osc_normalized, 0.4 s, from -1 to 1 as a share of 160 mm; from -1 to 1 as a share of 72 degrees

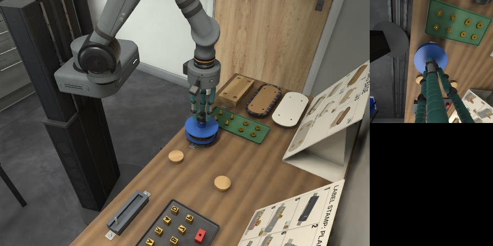R 456 -35 117, 0 0 -100, 80 60 0, 34. Base. Camera 598 -765 746, -20 72 -67, 96 26 -1

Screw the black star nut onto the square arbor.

[-0.001, 0.012, -0.050, 0.000, 0.000, 0.000, 0.63, 0.000, 0.000, 0.000]
